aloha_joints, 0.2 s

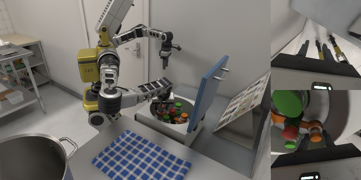R joints 84 98 -92 128 -76 66 -51, 306 -312 127, 10 40 -91, -97 25 0, 46. L joints 103 19 -94 89 103 -91 33, 450 40 216, 0 0 -100, -59 -81 0, 46. Torso joints 399. Base. Camera 21 -1068 714, 16 85 -51, 98 -20 -3
[1.802, 0.340, -1.640, 1.552, 1.791, -1.581, 0.579, 0.41, 1.462, 1.718, -1.609, 2.234, -1.320, 1.158, -0.890, 0.42, 0.399, 0.000, 0.000, 0.000]

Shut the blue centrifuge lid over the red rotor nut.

[1.802, 0.340, -1.640, 1.552, 1.791, -1.581, 0.579, 0.41, 1.485, 1.714, -1.564, 2.237, -1.296, 1.218, -0.868, 0.42, 0.399, 0.000, 0.000, 0.000]
